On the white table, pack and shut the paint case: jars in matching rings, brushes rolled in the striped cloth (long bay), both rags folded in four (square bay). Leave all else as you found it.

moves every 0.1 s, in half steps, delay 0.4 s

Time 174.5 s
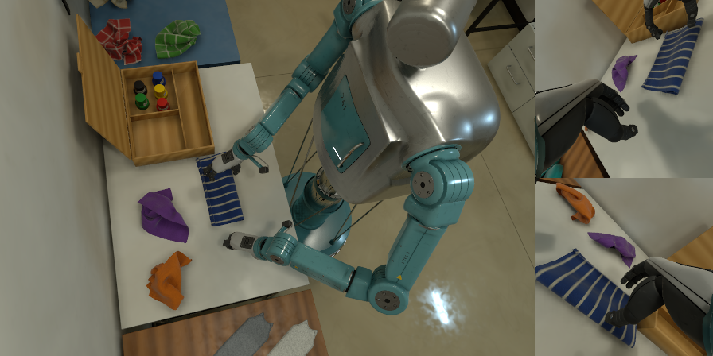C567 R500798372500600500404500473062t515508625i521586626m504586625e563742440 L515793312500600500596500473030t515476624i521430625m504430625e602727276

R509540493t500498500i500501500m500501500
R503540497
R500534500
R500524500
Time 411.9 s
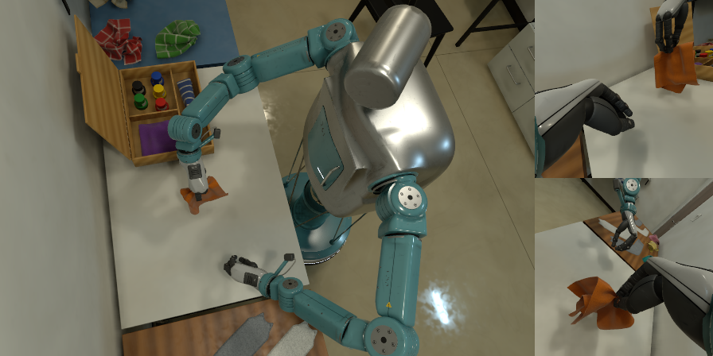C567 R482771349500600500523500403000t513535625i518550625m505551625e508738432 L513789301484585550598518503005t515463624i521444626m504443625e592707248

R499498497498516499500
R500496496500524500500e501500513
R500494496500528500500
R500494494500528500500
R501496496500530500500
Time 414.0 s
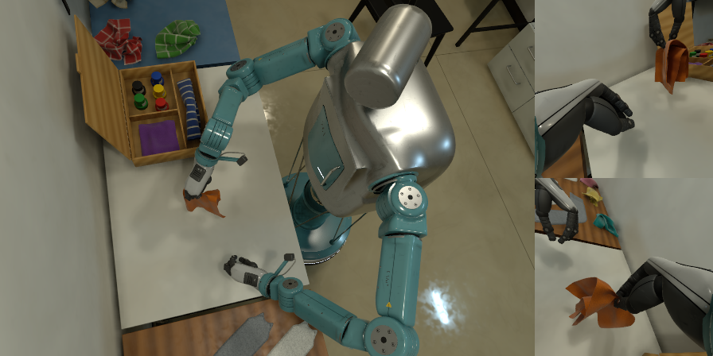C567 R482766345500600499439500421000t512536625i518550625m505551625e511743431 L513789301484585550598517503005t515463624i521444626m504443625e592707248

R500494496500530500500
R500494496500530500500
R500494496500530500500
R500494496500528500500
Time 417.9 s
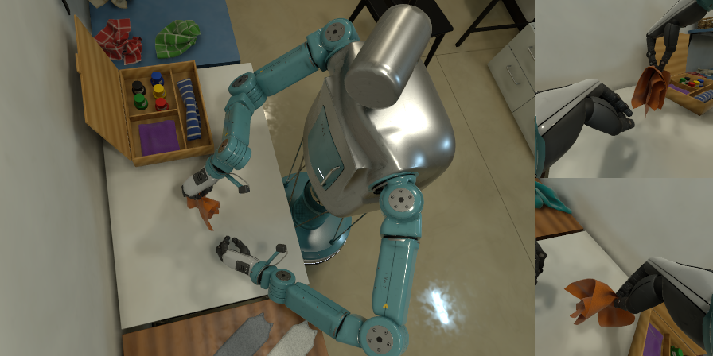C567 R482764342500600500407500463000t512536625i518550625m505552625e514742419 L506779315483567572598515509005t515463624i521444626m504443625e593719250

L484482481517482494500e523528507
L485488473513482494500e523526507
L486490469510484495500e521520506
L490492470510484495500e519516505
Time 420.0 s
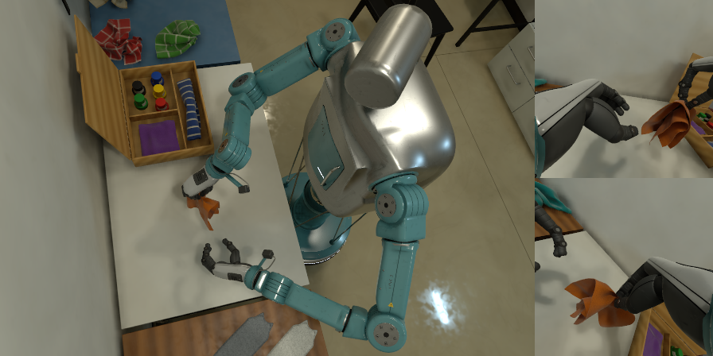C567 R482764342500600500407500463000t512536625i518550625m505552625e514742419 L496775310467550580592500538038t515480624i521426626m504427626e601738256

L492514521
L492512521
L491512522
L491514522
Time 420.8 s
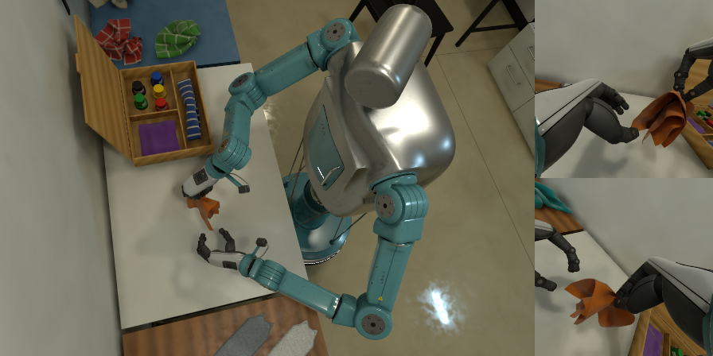C567 R482764342500600500407500463000t512536625i518550625m505552625e514742419 L493780319467550580592500538040t515481624i521426626m504426626e598748263

L494510517
L496508511
L498504506
hold
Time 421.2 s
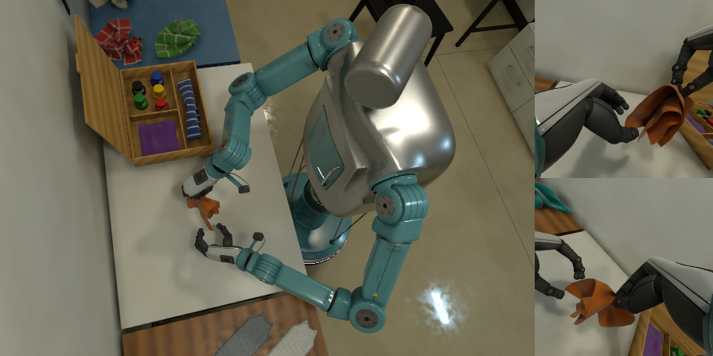C567 R482764342500600500407500463000t512536625i518550625m505552625e514742419 L491783323467550580592500538040t515481624i521426626m504426626e596753267

hold
hold
Lt500494500i500506500m500506500
hold
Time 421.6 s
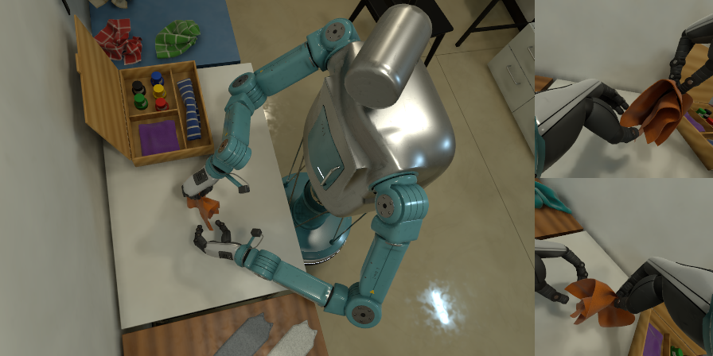C567 R482764342500600500407500463000t512536625i518550625m505552625e514742419 L490784325467550580592500538040t515481624i521426626m504426626e596754269

Lt500494500i500506500
Lt500495500i500506500m500506500
Lt500496500i500506500m500506500
Lt500496500i500506500m500506500
Lt500496500i500507500m500506500
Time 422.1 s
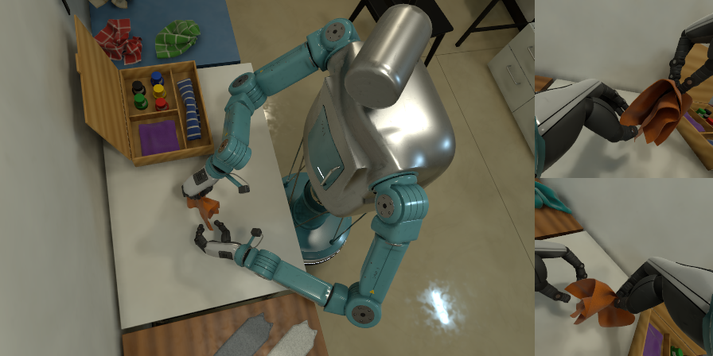C567 R482764342500600500407500463000t512536625i518550625m505552625e514742419 L490784325467550580592500538029t515475624i521431626m504432626e596754269

Lt500496500i500506500m500506500
Lt500496500i500507500m500506500
Lt500495500i500507500m500506500
Lt500495500i500507500m500506500
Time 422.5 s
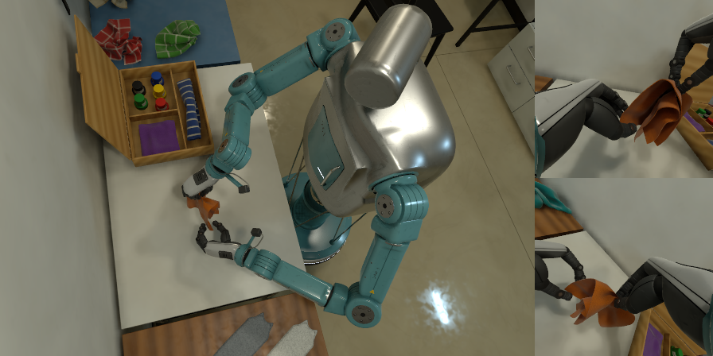C567 R482764342500600500407500463000t512536625i518550625m505552625e514742419 L490784325467550580592500538018t515471624i521438626m504438626e596754269

Lt500495500i500507499m500506499
Lt500495500i500508498m500506499
Lt500495500m500506500
Lt500494500m500505500
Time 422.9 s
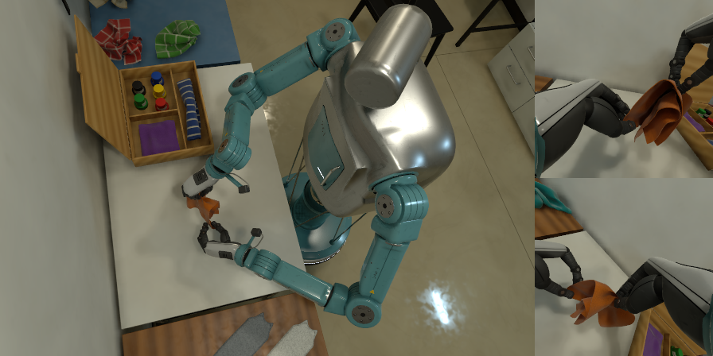C567 R482764342500600500407500463000t512536625i518550625m505552625e514742419 L490784325467550580592500538005t515466625i521446626m504445626e596754269

Lt500494499m500502499
Lt501485495i499510496m500505497
Lt502477491i498514493m501508495
Lt502475490i497516493m501509495
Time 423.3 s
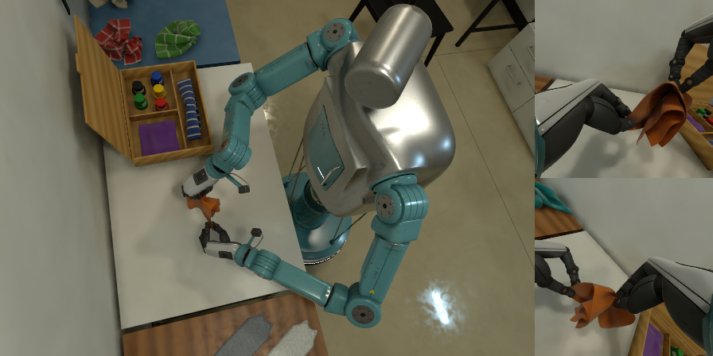C567 R482764342500600500407500463000t512536625i518550625m505552625e514742419 L490784325467550580592500538000t515464626i522450626m504450627e596754269

hold
hold
Lt503477491
hold
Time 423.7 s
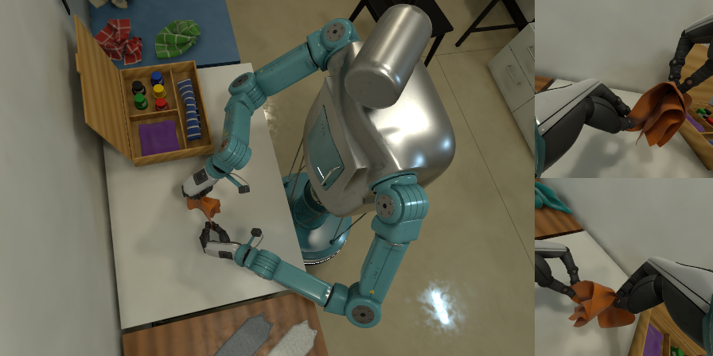C567 R482764342500600500407500463000t512536625i518550625m505552625e514742419 L490784325467550580592500538000t514462625i524452625m505450626e596754269

hold
hold
hold
hold
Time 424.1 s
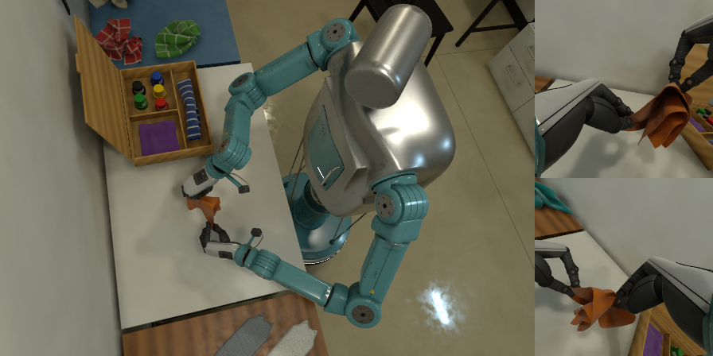C567 R482764342500600500407500463000t512536625i518550625m505552625e514742419 L490784325467550580592500538000t514462625i524452625m505450626e596754269

hold
hold
hold
hold
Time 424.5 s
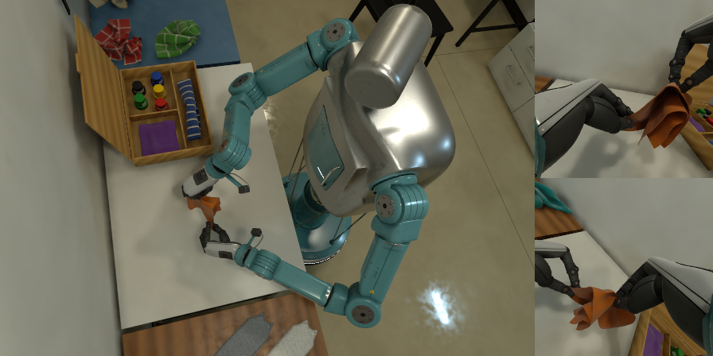C567 R482764342500600500407500463000t512536625i518550625m505552625e514742419 L490784325467550580592500538000t514462625i524452625m505450626e596754269

hold
R500502500496502499500 L498492493494500500500
R500504500493502497500 L499482487490502498500
R500506500489502496500 L499472480484502498500
R500506500485502494500 L498466478481502499500
R500508500485504494500 L498462478479502498500
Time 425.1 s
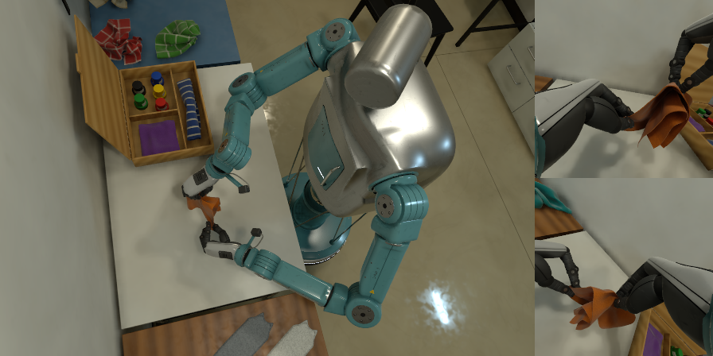C567 R482764342500600500407500463000t512536625i518550625m505552625e514742419 L490784325467550580592500538000t514462625i524452625m505450626e596754269

R498508499484504496500 L498458482479504498500
R500508500484504496500 L497456486478502500500
R499508502485504494500 L497456490478502500500
R499508502485504494500 L497456497478502502500
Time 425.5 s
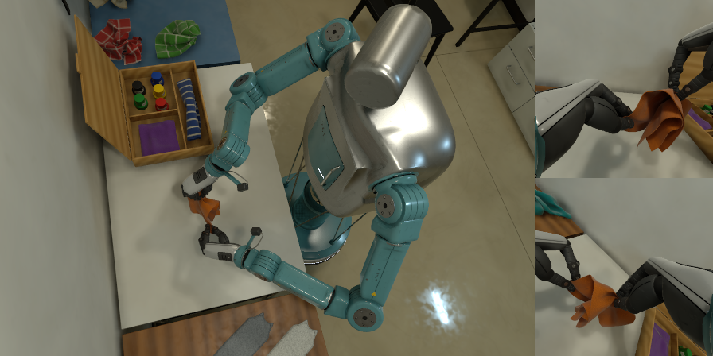C567 R482765342504599490406500466000t512536625i518550625m505552625e515746422 L490778320469561573593504536000t514462625i524452625m505450626e595750265

R499508502484502496500 L496456500478502502500
R499508502484502496500 L495454502480500503500
R499508502487502495500 L496456505480500501500
R499508502489502496500 L496464505485500501500
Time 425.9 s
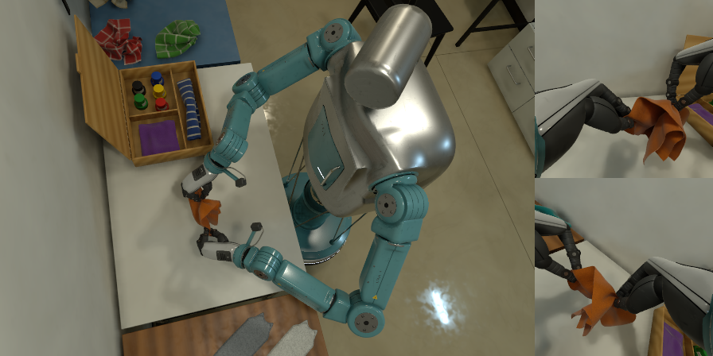C567 R482767341507597478405500468000t512536625i518550625m505552625e517749425 L489769317470572562594510534000t514462625i524453625m505451626e592746262

R500506500493502497500 L497476503489500500500
R502504501496502499500 L499486502493500502500
hold
R500500500
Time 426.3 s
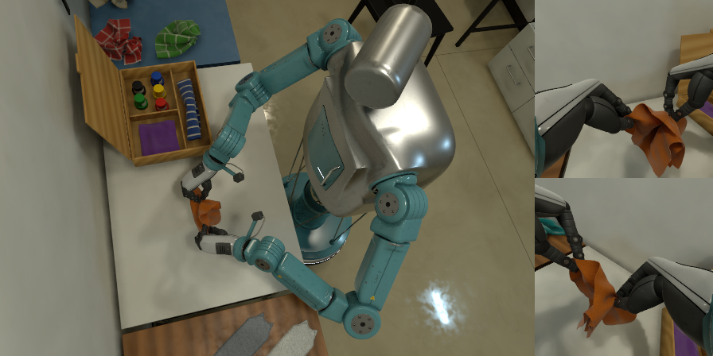C567 R482768341510595470405500469000t512536625i518550625m505552625e520753429 L488761318469579553593516532000t514462625i524453625m505451626e587744262

hold
hold
hold
hold
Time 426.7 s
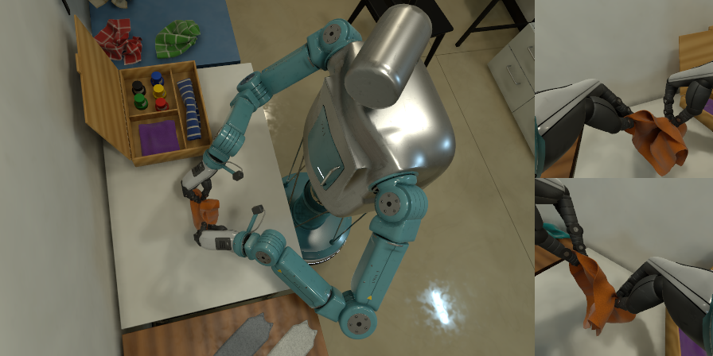C567 R482769341510594467404500470000t512536625i518549625m505552625e520753429 L488759318468581549593518531000t514462625i523453625m505451626e586744262

hold
hold
hold
hold
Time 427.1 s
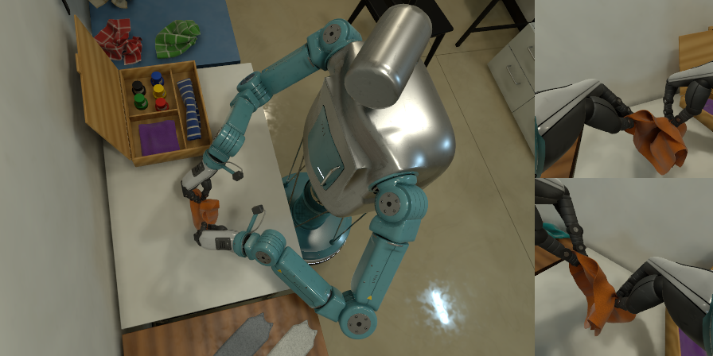C567 R482769341510594467404500470000t512536625i518549625m505552625e520753429 L488759318468581549593518531000t514462625i523453625m505451626e586744262

hold
hold
hold
hold
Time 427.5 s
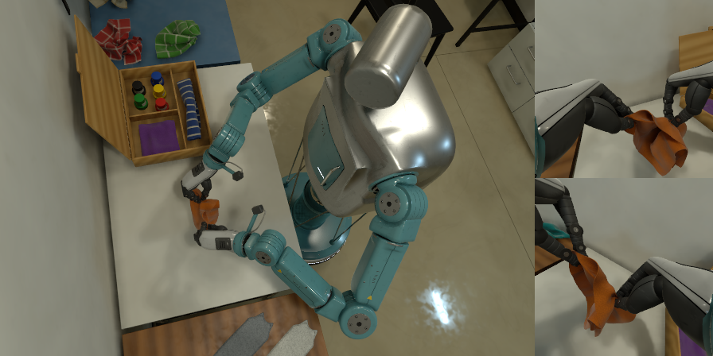C567 R482769341510594467404500470000t512536625i518549625m505552625e520753429 L488759318468581549593518531000t514462625i523453625m505451626e586744262

Rt505521492i502488495m499494497 L497492503498502499500
R499500502498500499500t504510496i503498499m499503499 L495484507496502500500
R499500504t503493499i502515501m499512499 L494476510495502502500
R497498507498498499500t502484500i501524501m500523501 L492470510493500502500e477490500
R496498516494500498500t502481501i501524500m500520501 L492466510492500503500
R493498523490502498500t501487501 L492466510492500503500
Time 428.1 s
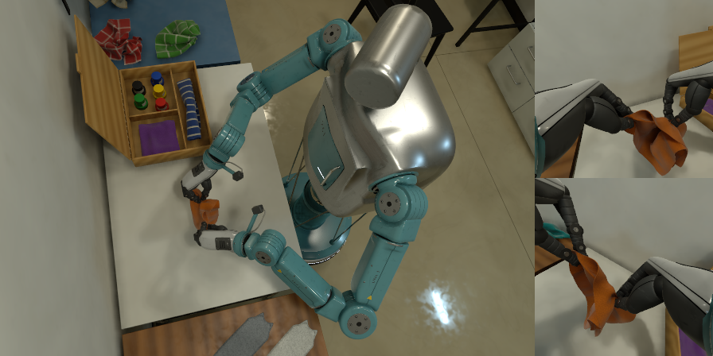C567 R482769341510594467404500470000t513536625i520550625m504552625e520753429 L488757318469582549594518530000t514462625i523453625m505451626e584743262

R492498531488504498500i500505500m500504500 L494466510492500503500
R492500533487504495500t500499500i500501500 L494466510490500503500
R491500535487502495500 L495468509491500501500
R490498537486502497500 L495470509493500502500
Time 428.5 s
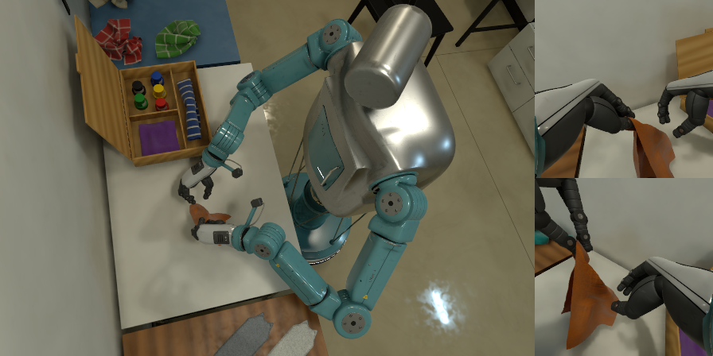C567 R481768344511593464404500470036t515522625i521572626m504573626e521755433 L486752320467583545593521529000t514462625i523453625m505451626e579741263

R493498536486504497500e511508545 L495470509493500502500
R491500535487504495500 L495470509492500503500
R490502537487502495500 L494470510492500503500
R491502535486502497500 L493470512492500503500
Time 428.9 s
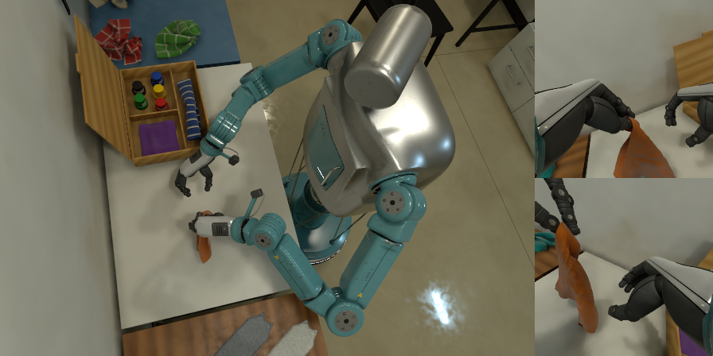C567 R480768350513589455404500472041t515519625i521575625m504575626e523757441 L485745322466585540593524528000t514462625i523453625m505451626e574739264

R491502535486502497500 L493470512493500502500
R491502535486500497500 L493470512493500502500
R491504535486500497500 L491470512492500503500
R490506537489500496500 L491470513492500503500
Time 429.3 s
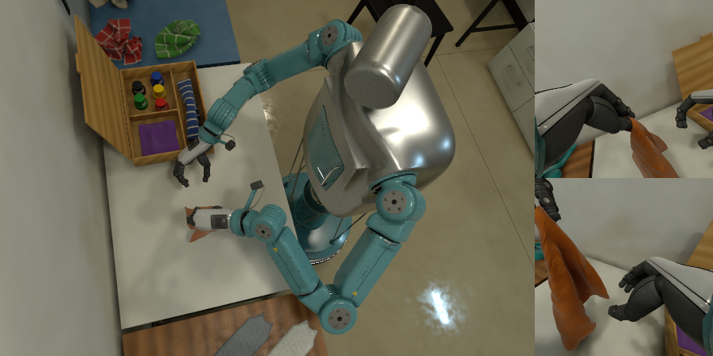C567 R478768358514583446403500474041t515519625i521575625m504575626e526759450 L484739324464586535592528527000t514462625i523453625m505451626e568737266

R490504537487500495500 L492472514492500503500
R489504534486500497500 L492472514493500502500
R492504527488500498500 L494476510493500502500
R495502519492500499500 L497482507
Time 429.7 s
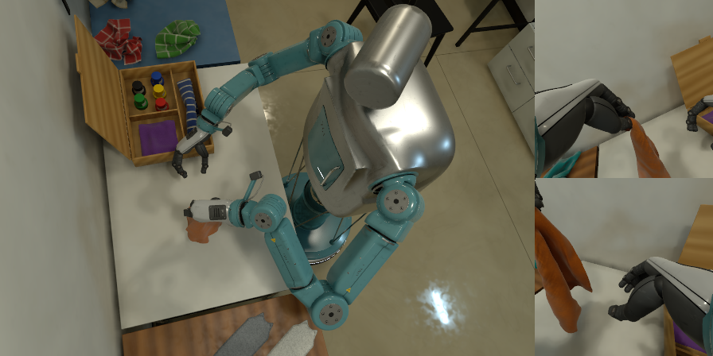C567 R476768366516577438403500475041t515519625i521575625m504575626e530760458 L482731326462588530592531525000t514462625i523453625m505451626e562734268

R498502510 L499492504497500501500
hold
hold
hold
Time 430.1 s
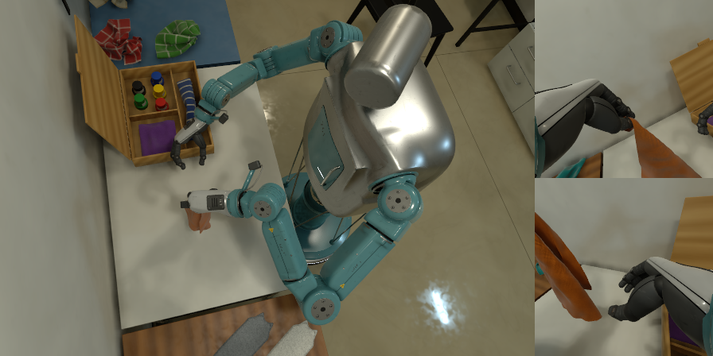C567 R474768371517571432403500475041t515519625i521575625m504575626e533760464 L480727329461588526591533523000t514462625i523453625m505451626e557732271

hold
hold
hold
hold
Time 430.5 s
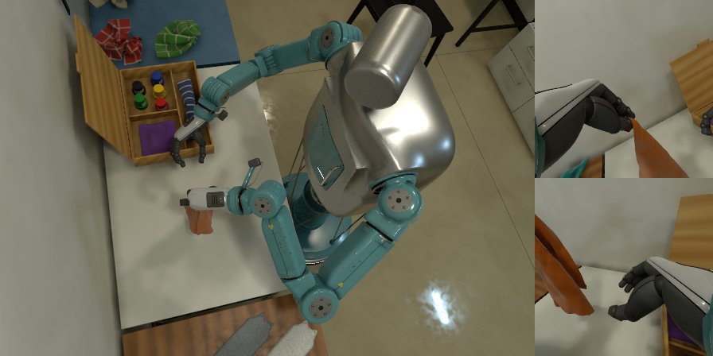C567 R474769372517571431403500475041t515519625i521575625m504575626e533760464 L480726329461588525591534523000t514462625i523453625m505451626e557731271

hold
hold
hold
hold
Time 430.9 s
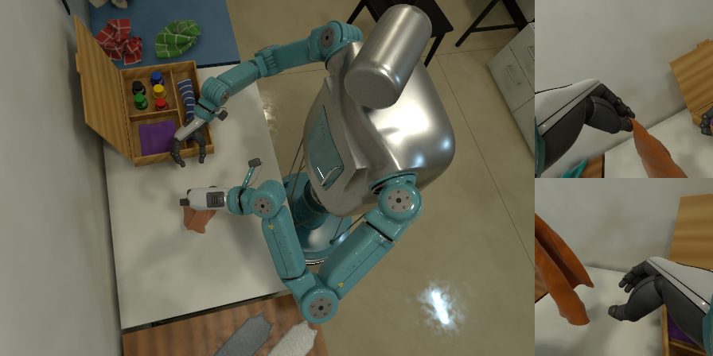C567 R474769372517571431403500475041t515519625i521575625m504575626e533760464 L480726329461588525591534523000t514462625i523453625m505451626e557731271

hold
hold
hold
hold
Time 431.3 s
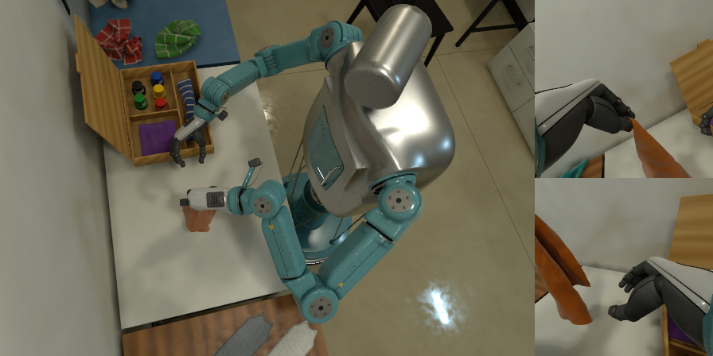C567 R474769372517571431403500475041t515519625i521575625m504575626e533760464 L480726329461588525591534523000t514462625i523453625m505451626e557731271

hold
hold
hold
hold
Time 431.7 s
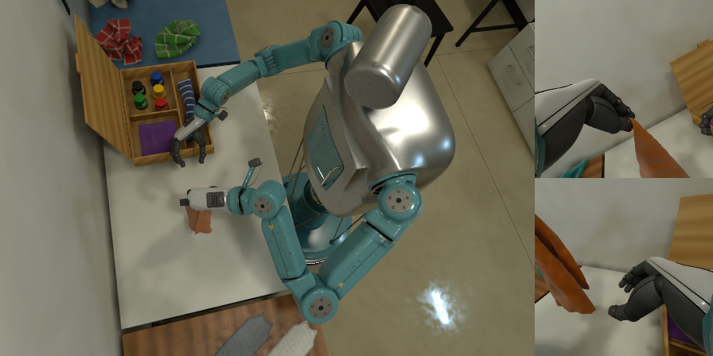C567 R474769372517571431403500475041t515519625i521575625m504575626e533760464 L480726329461588525591534523000t514462625i523453625m505451626e557731271

hold
hold
hold
hold
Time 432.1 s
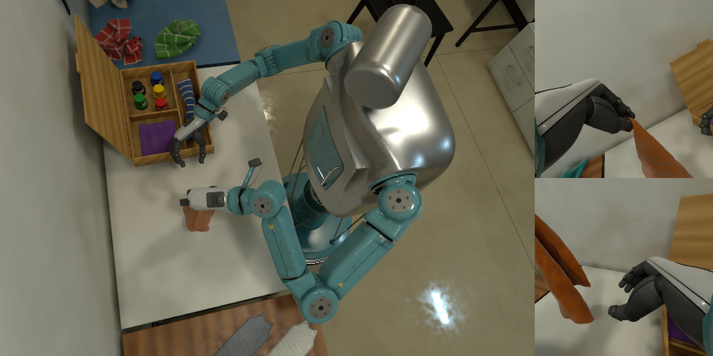C567 R474769372517571431403500475041t515519625i521575625m504575626e533760464 L480726329461588525591534523000t514462625i523453625m505451626e557731271

hold
hold
hold
hold
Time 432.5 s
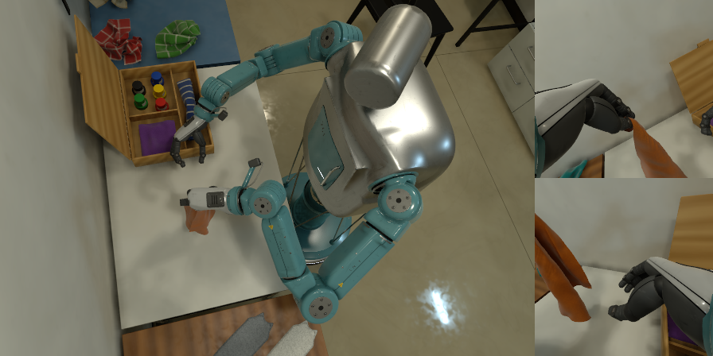C567 R474769372517571431403500475041t515519625i521575625m504575626e533760464 L480726329461588525591534523000t514462625i523453625m505451626e557731271

hold
hold
hold
hold
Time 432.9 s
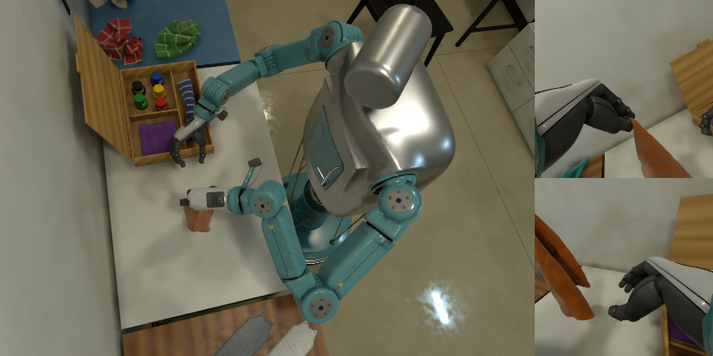C567 R474769372517571431403500475041t515519625i521575625m504575626e533760464 L480726329461588525591534523000t514462625i523453625m505451626e557731271

hold
hold
hold
hold
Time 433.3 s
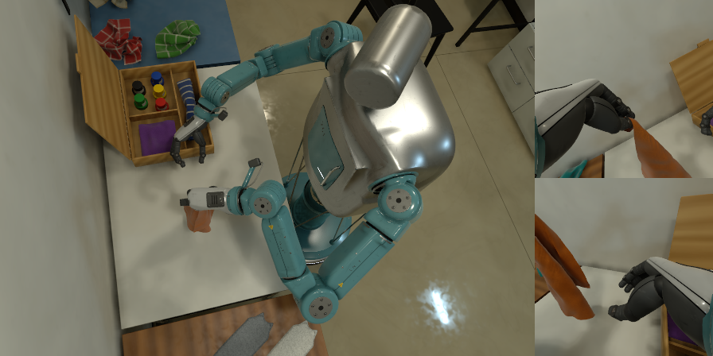C567 R474769372517571431403500475041t515519625i521575625m504575626e533760464 L480726329461588525591534523000t514462625i523453625m505451626e557731271

hold
hold
hold
hold
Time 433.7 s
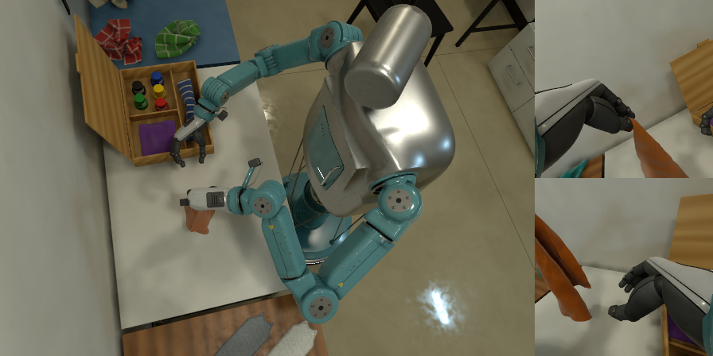C567 R474769372517571431403500475041t515519625i521575625m504575626e533760464 L480726329461588525591534523000t514462625i523453625m505451626e557731271

hold
hold
hold
hold
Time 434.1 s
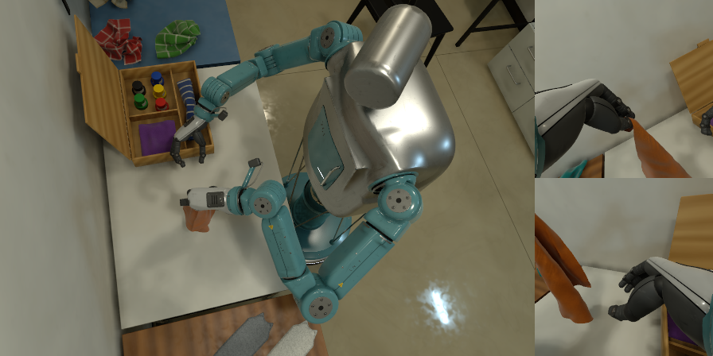C567 R474769372517571431403500475041t515519625i521575625m504575626e533760464 L480726329461588525591534523000t514462625i523453625m505451626e557731271

hold
hold
hold
hold
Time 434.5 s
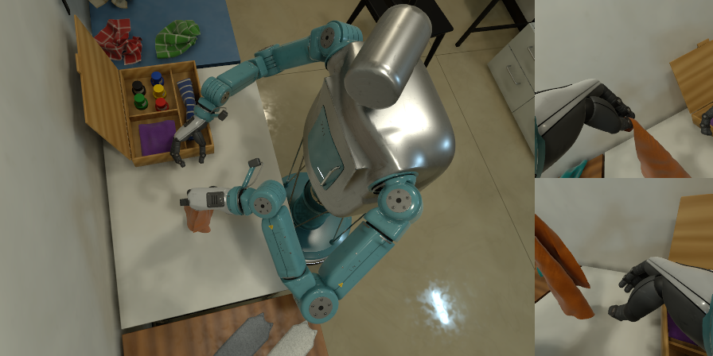C567 R474769372517571431403500475041t515519625i521575625m504575626e533760464 L480726329461588525591534523000t514462625i523453625m505451626e557731271

hold
hold
hold
hold
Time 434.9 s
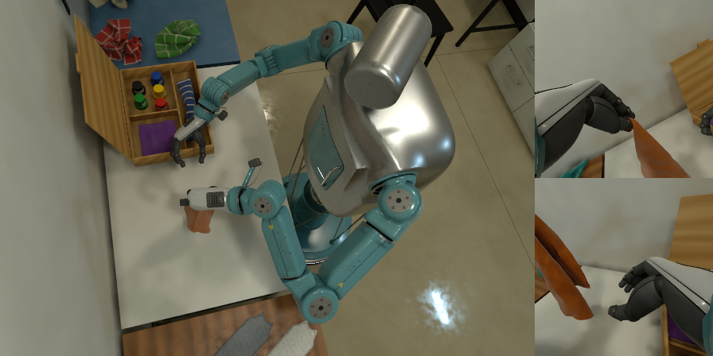C567 R474769372517571431403500475041t515519625i521575625m504575626e533760464 L480726329461588525591534523000t514462625i523453625m505451626e557731271

hold
R497504492494498498500
R491508484489496496500
R489510474485496494500
R486512469483496494500
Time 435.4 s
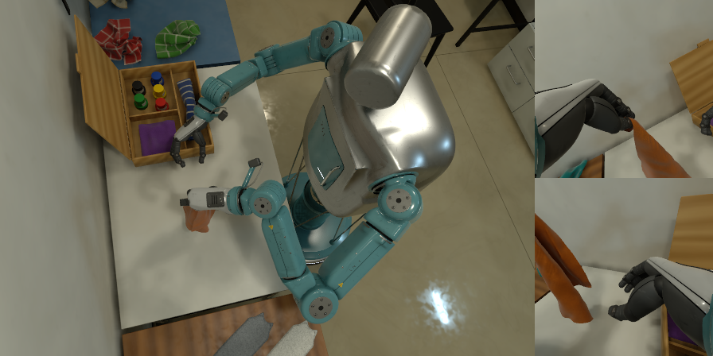C567 R474769372517571431403500475041t515519625i521575625m504575626e533760464 L480726329461588525591534523000t514462625i523453625m505451626e557731271

R485514466481494493500
R483514466479494494500
R483514466479494494500
R485514466481494493500
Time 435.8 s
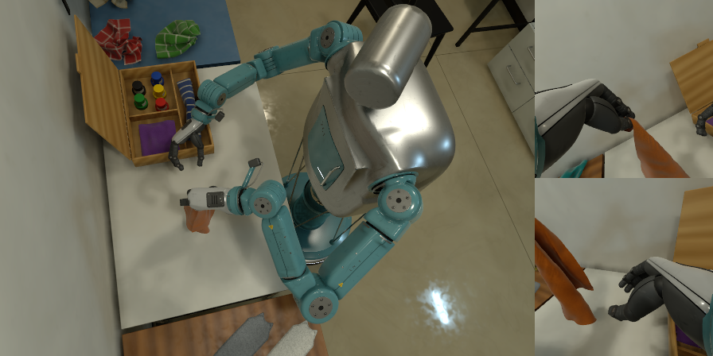C567 R472770367522563425404501472041t515519625i521575625m504575626e533761461 L480726329461588525591534523000t514462625i523453625m505451626e557731271

R485514466481494493500
R485514466479494492500
R483516466479496494500
R485514466481496495500
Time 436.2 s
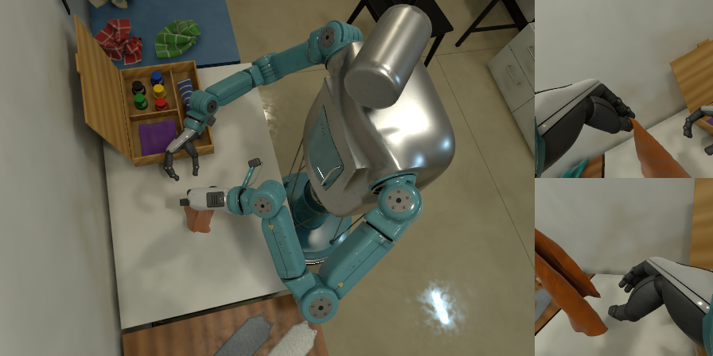C567 R469773359529550418406501467041t515519625i521575625m504575626e531762455 L480726329461588525591534523000t514462625i523453625m505451626e557731271

R487512472485496494500
R490508481489496496500
R495504490
hold
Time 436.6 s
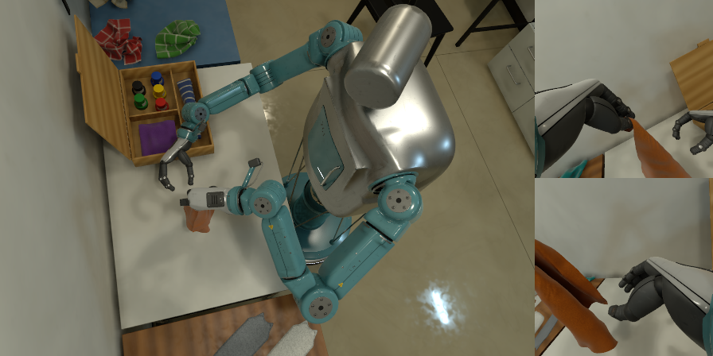C567 R466775353534538414407501464041t515519625i521575625m504575626e530762446 L480726329461588525591534523000t514462625i523453625m505451626e557731271

hold
hold
hold
hold
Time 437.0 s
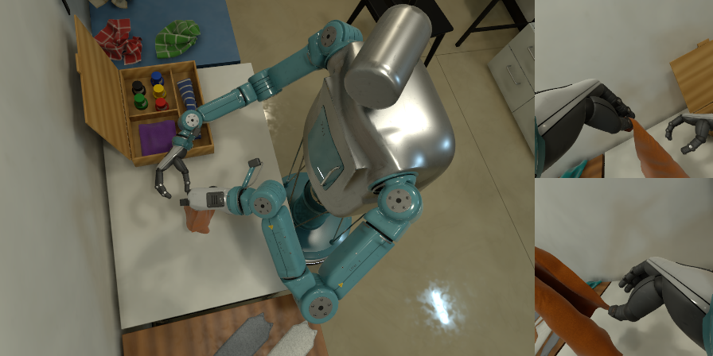C567 R465776349537531412408500462041t515519625i521575625m504575626e529762441 L480726329461588525591534523000t514462625i523453625m505451626e557731271

hold
hold
R505502491
R511504483
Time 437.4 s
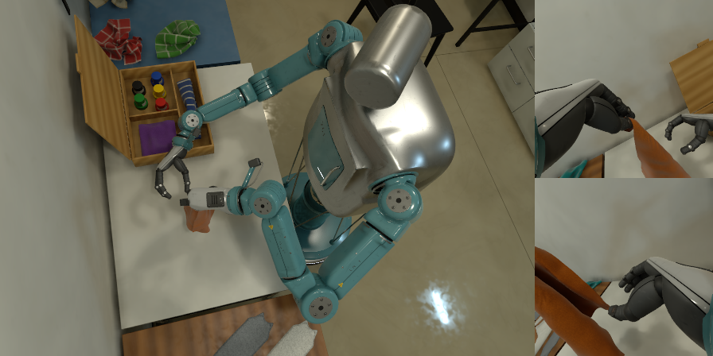C567 R465776349537531412408500462041t515519625i521575625m504575626e529762441 L480726329461588525591534523000t514462625i523453625m505451626e557731271

R517508472
R519508467
R522510466
R519508467
R517508472
R512506479
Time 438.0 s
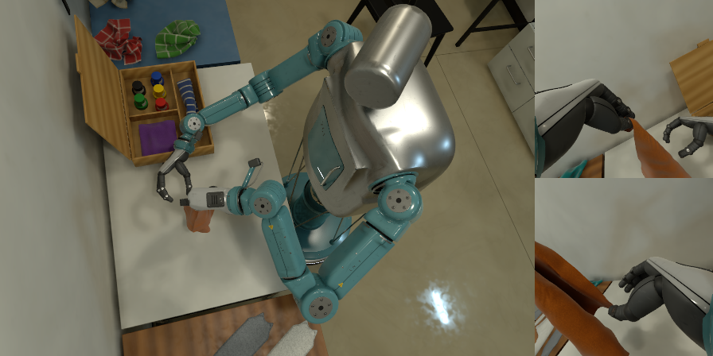C567 R467777345537531412408500462041t515519625i521575625m504575626e530763439 L480726329461588525591534523000t514462625i523453625m505451626e557731271

R506504490
hold
R500500500
hold
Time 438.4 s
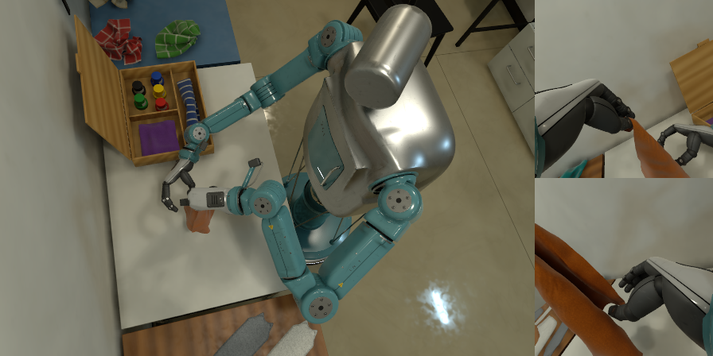C567 R471779338537531412408500462041t515519625i521575625m504575626e532764435 L480726329461588525591534523000t514462625i523453625m505451626e557731271

hold
hold
hold
hold
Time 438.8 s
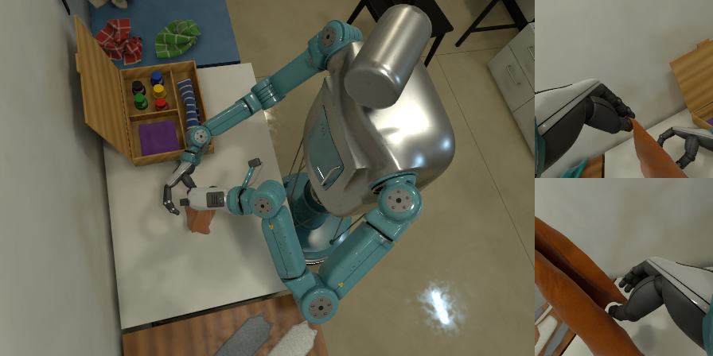C567 R471779338537531412408500462041t515519625i521575625m504575626e532764435 L480726329461588525591534523000t514462625i523453625m505451626e557731271

hold
hold
hold
Rt500506500i500495500m500494500
